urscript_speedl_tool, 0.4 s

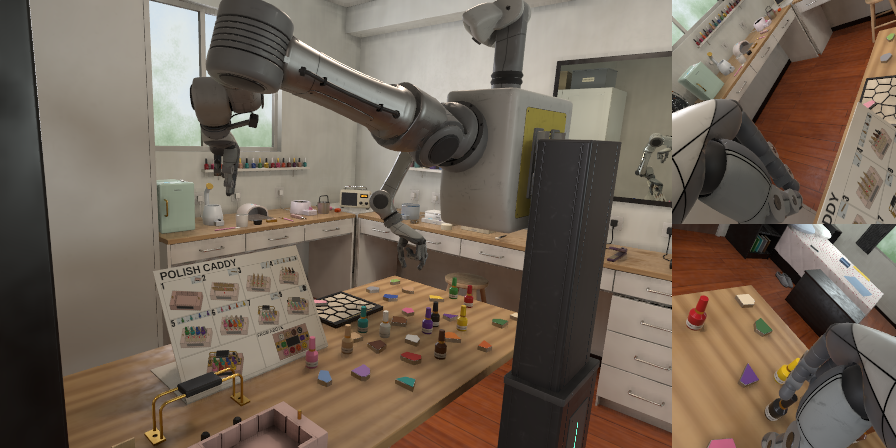R 267 407 1431, 2 100 -1, 91 -3 -42, 21, tips 14 25 134, 16 77 135, 7 47 80, -11 44 71. L -248 129 1059, 0 100 3, 6 3 -100, 0, tips 17 -40 134, 20 -53 135, 7 -47 74, -11 -44 65. Base. Camera 579, 1 19 98, 100 -3 0

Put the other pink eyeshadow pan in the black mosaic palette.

speedl(in_tool([-0.001, 0.001, 0.105, -0.01, -0.01, 0.32]), a=5) # right
rq_move(175) # right
set_thumb([-0.003, -0.020, 0.000]) # right
set_index([-0.001, 0.019, 0.000]) # right
set_middle([0.000, 0.000, 0.000]) # right
set_ring([0.000, 0.000, 0.000]) # right
speedl(in_tool([0.000, 0.000, 0.000, 0.00, 0.00, 0.00]), a=5) # left
rq_move(255) # left
set_thumb([0.000, 0.000, 0.000]) # left
set_index([0.000, 0.000, 0.000]) # left
set_middle([0.000, 0.000, 0.000]) # left
set_ring([0.000, 0.000, 0.000]) # left
set_base([0.000, 0.000, 0.000])
